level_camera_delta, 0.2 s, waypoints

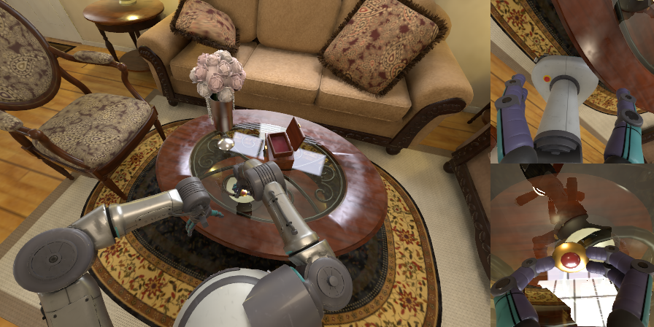R -8 777 406, 0 100 0, -95 0 31, 27, tips 0 -21 84, 8 17 85, -8 17 84. L -113 565 200, 0 100 0, 89 0 46, 83, tips 0 50 96, 8 -49 97, -8 -49 97. Camera 778, 0 81 59, 100 0 0

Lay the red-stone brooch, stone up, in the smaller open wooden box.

R503481503500500500485t500504499i500496499m500497499 L500500500
